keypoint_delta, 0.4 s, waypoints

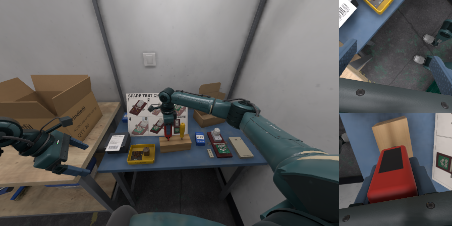R -9 449 459, 0 100 -2, -13 2 99, 42. L -306 371 231, 38 89 24, 53 -1 -85, 110. Camera 1413, 0 59 81, 100 0 0

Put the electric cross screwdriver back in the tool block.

R501501500501499478495499522 L500500500
